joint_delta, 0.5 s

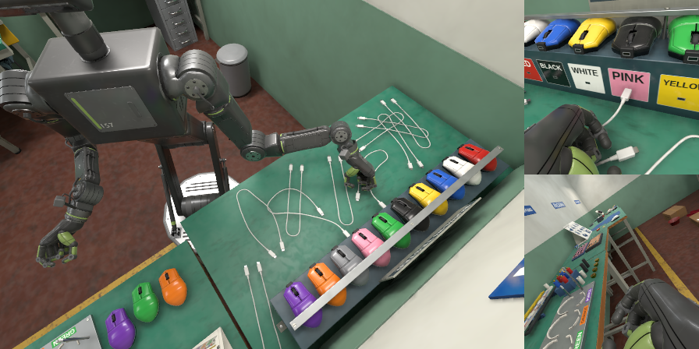R joints -24 15 -16 127 -56 -57 144, 407 -258 107, 93 16 -34, 17 -99 0, 10, tips 17 29 106, 18 65 108, 7 43 74, -10 40 66, -21 40 59. L joints 4 18 84 87 31 -74 -5, 226 686 17, 45 -17 -88, -34 -94 0, 11, tips 17 -28 106, 17 -66 108, 7 -43 74, -10 -40 66, -21 -39 59. Torso joints 459. Base. Camera 588 359 855, -48 0 -87, 9 99 -5

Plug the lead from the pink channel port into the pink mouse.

Rt500500500i500500500m500500500r500500500l500500500 L511504485448499543480501t500501500i500499500m500500500r500500499l500500500 B500500500
